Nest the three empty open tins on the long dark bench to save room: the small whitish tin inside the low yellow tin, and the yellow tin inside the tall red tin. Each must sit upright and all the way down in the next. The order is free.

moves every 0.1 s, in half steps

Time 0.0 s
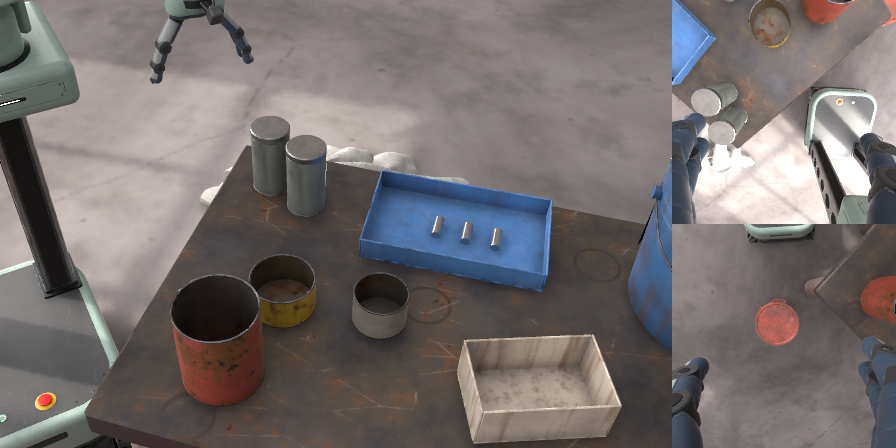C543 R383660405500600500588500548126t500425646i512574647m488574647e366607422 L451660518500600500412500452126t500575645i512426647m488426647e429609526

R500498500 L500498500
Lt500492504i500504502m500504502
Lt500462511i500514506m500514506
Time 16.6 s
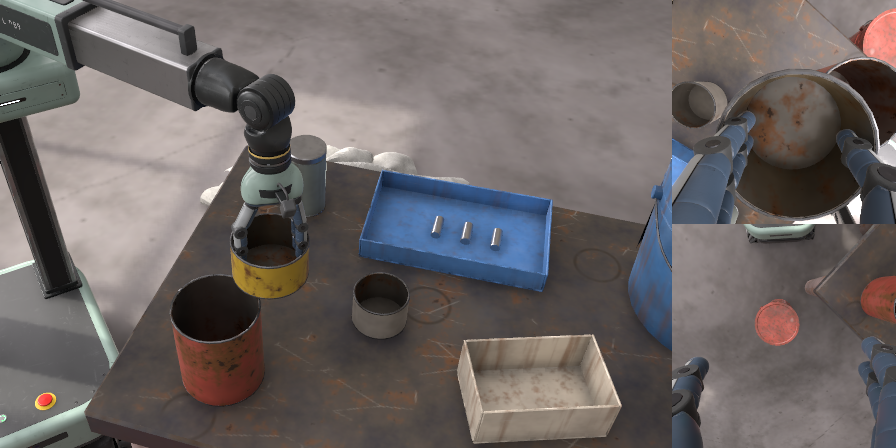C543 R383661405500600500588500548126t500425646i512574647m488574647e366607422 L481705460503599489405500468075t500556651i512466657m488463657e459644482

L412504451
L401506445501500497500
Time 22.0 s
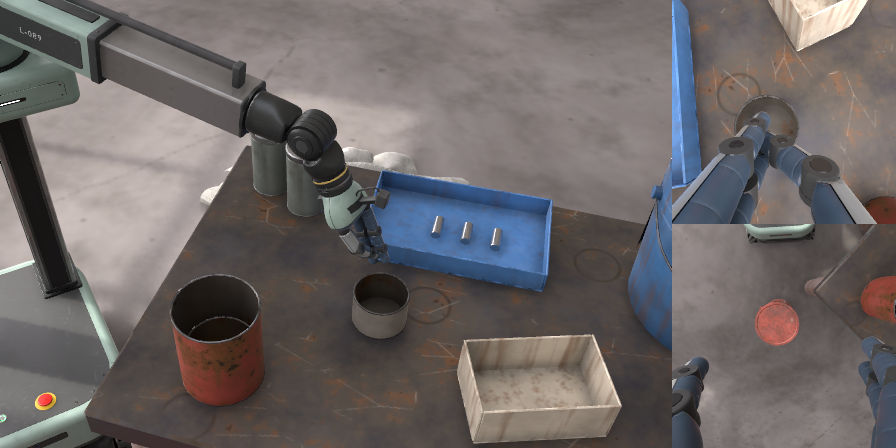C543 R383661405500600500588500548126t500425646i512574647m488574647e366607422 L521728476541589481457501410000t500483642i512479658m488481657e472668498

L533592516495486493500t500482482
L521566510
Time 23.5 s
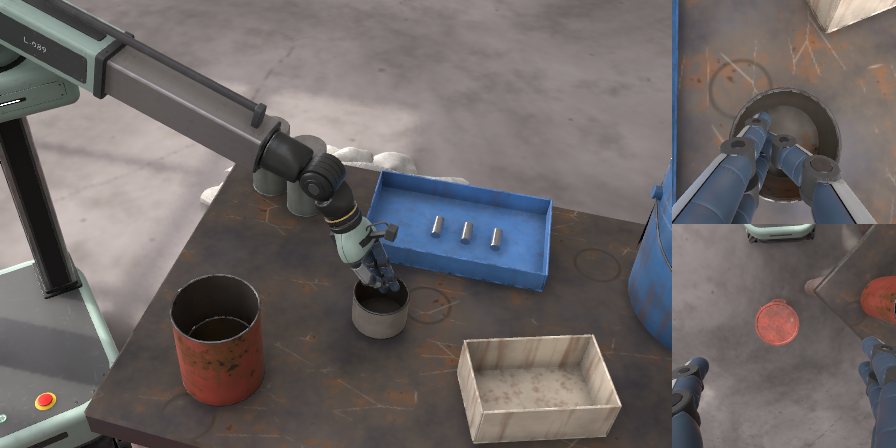C543 R383661405500600500588500548126t500425646i512574647m488574647e366607422 L526750480544588481460500408000t500484642i512480658m488482657e477688501

L502534512t500481483
L501522508t500482484
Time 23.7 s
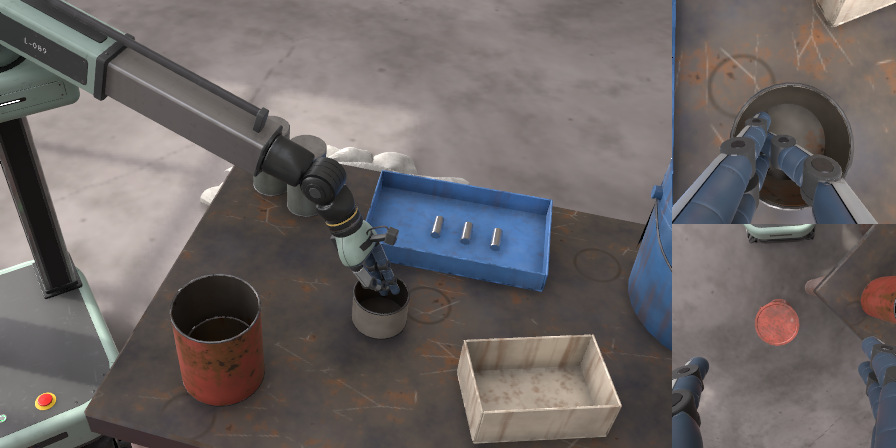C543 R383661405500600500588500548126t500425646i512574647m488574647e366607422 L526752481544588481460500408000t500484642i512480658m488482657e477691502

hold
Lt500481483
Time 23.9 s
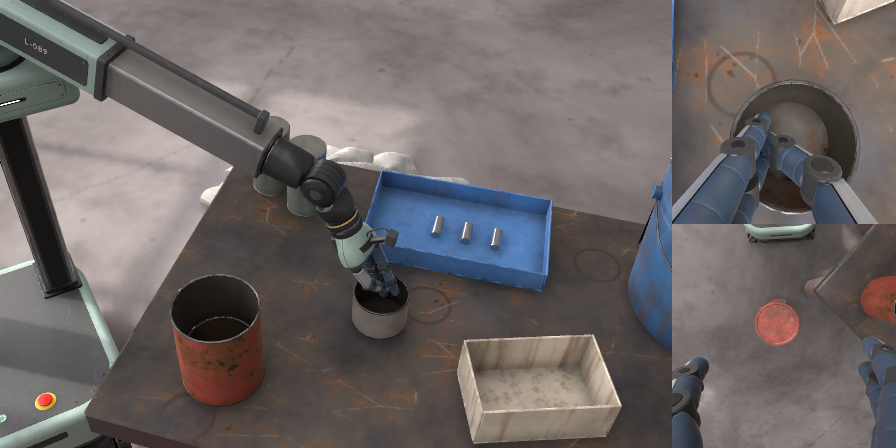C543 R383661405500600500588500548126t500425646i512574647m488574647e366607422 L526754481544588481460500408000t500483642i512480658m488482657e477692502

hold
Lt500481482
Lt500481483
Lt500498494i500489500m500489501
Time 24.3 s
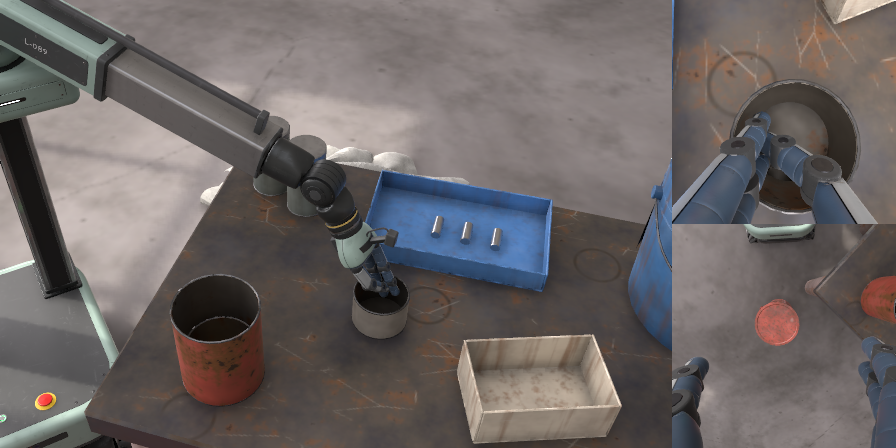C543 R383661405500600500588500548126t500425646i512574647m488574647e366607422 L526754481544588481460500408000t500483641i512480658m488482657e477692502

Lt500513500i500490500m500490501
L500498500
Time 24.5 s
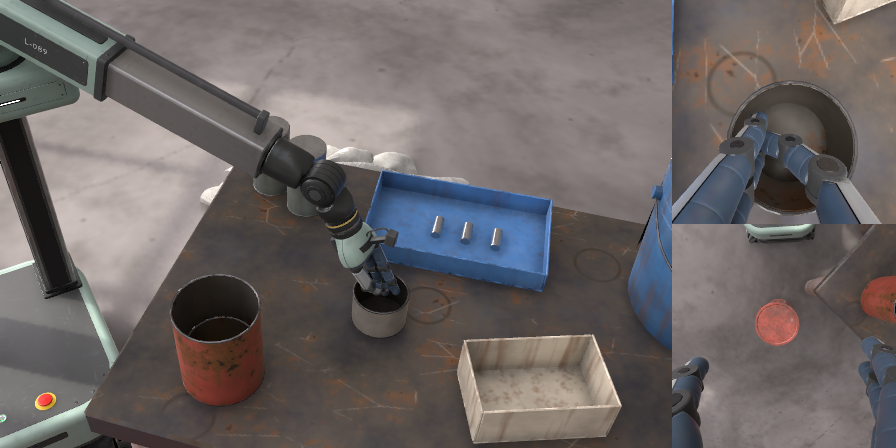C543 R383661405500600500588500548126t500425646i512574647m488574647e366607422 L526754481544588481460500408000t500486640i512477658m488478658e477692502

Lt500513502i500491500m500491500
Lt500526510i500491500m500492500
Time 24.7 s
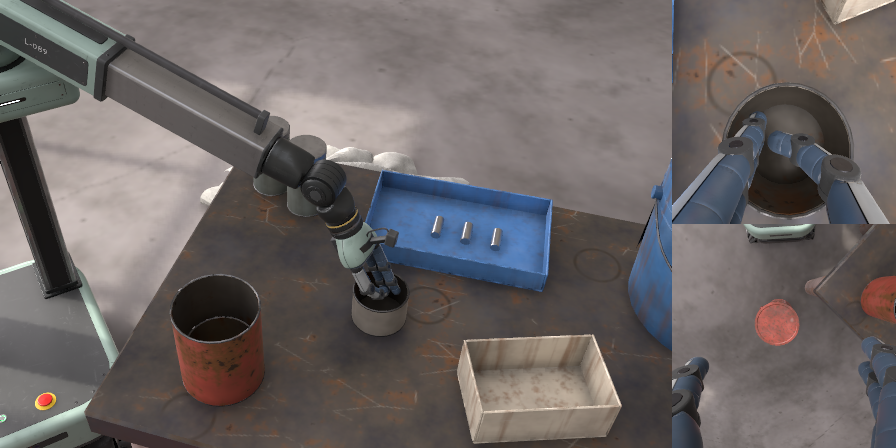C543 R383661405500600500588500548126t500425646i512574647m488574647e366607422 L527754481544588481460500408006t500497642i512475658m488472658e477692502

Lt500526509m500491500
Lt500526508i500492500m500488500
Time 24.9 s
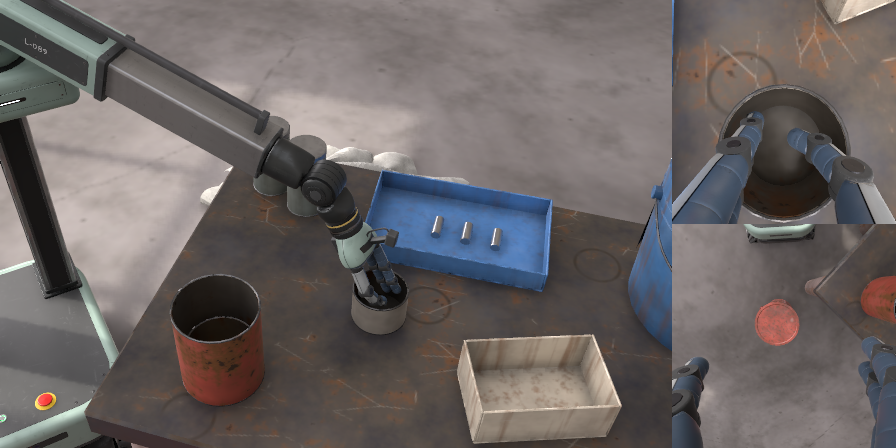C543 R383661405500600500588500548126t500425646i512574647m488574647e366607422 L527754481544588481460500408029t500516649i512473658m488467658e478692502

Lt500528504i500492500m500490499
Lt500528502i500492500m500492499
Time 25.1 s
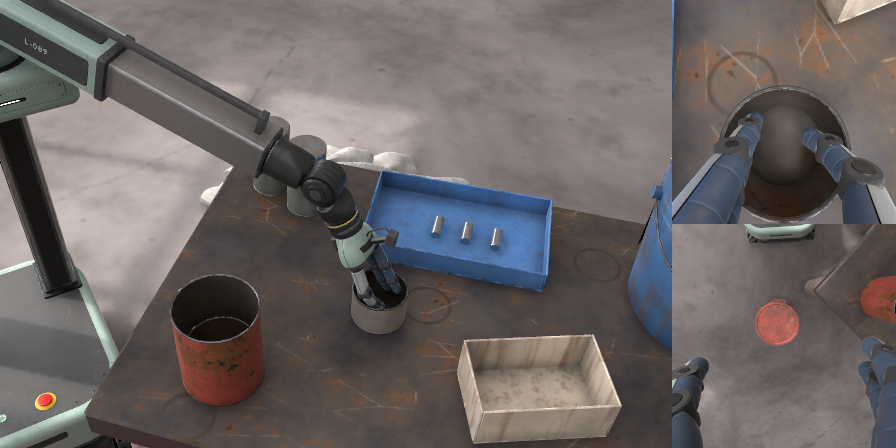C543 R383661405500600500588500548126t500425646i512574647m488574647e366607422 L527754481544588481460500408039t500524651i512472658m488464658e478692502

Lt500528501
Lt500525499i500493500m500493500
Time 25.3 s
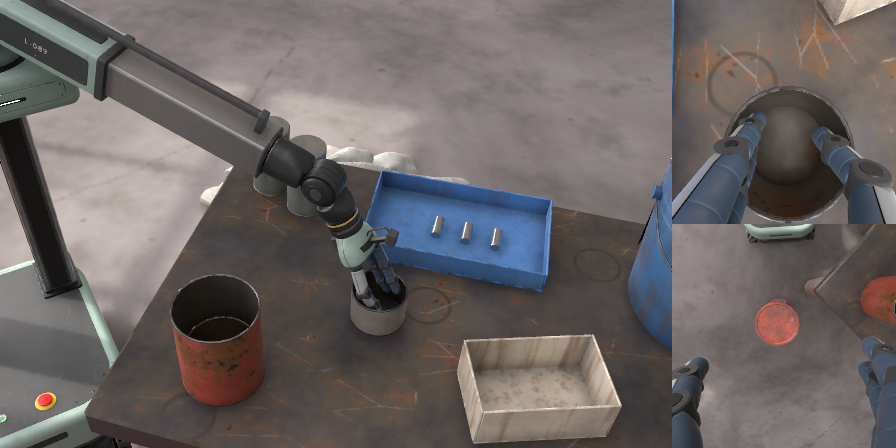C543 R383661405500600500588500548126t500425646i512574647m488574647e366607422 L527753481544588481461500408048t500537653i512476658m488469658e478692502

Lt500522498i500493500m500493500
Lt500522497i500493500m500493500
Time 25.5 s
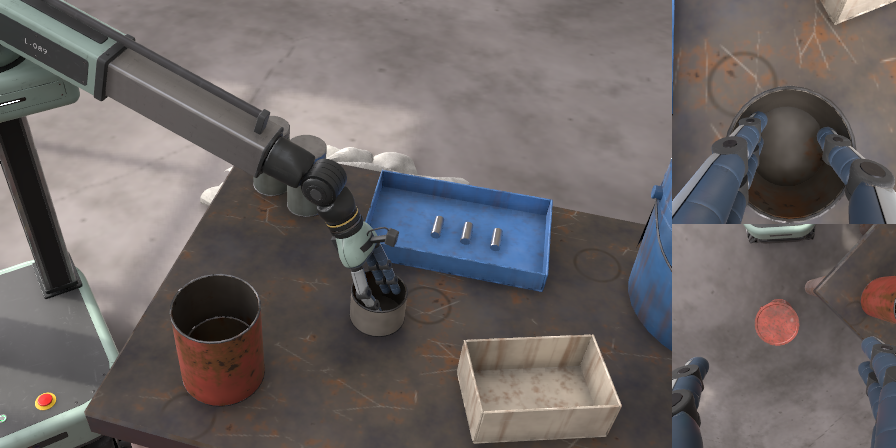C543 R383661405500600500588500548126t500425646i512574647m488574647e366607422 L527754481544588481460500408048t500540653i512477658m488474658e478692502

Lt500522497i500493500m500493500
L496500499501500502500t500521497i500491500m500493500
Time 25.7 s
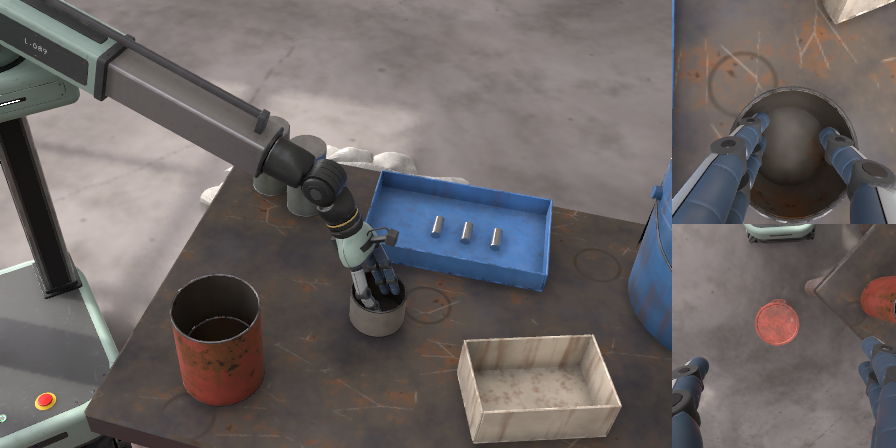C543 R383661405500600500588500548126t500425646i512574647m488574647e366607422 L527754481544588481460500408047t500542653i512479657m488476658e478692502

L482498504503500509500
L468498512509500518500
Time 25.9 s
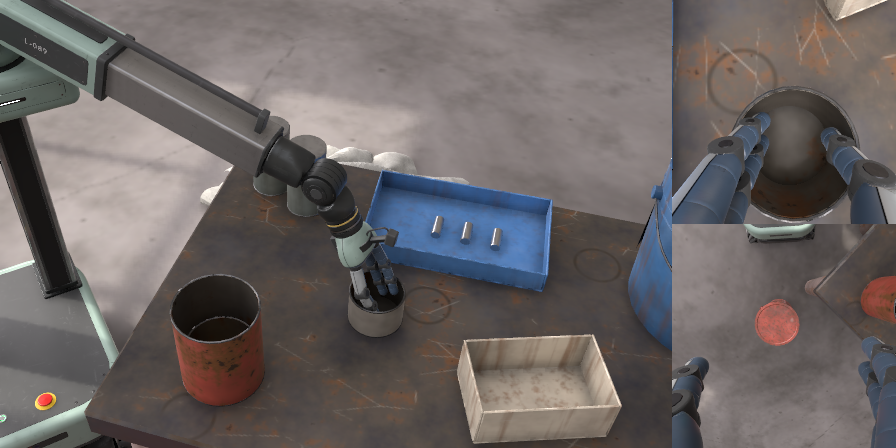C543 R383661405500600500588500548126t500425646i512574647m488574647e366607422 L526754482543589482460500408047t500543653i512479657m488479658e478692502

L452498520511500526500
L441498524514500533500
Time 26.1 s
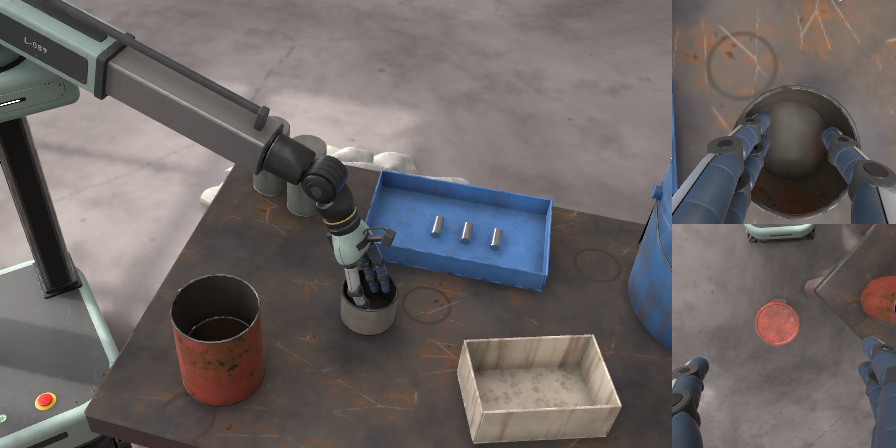C543 R383661405500600500588500548126t500425646i512574647m488574647e366607422 L521754483535592485460500408048t500544653i512479657m488479657e478690502

L434498528516500537500
L434498528516500537500
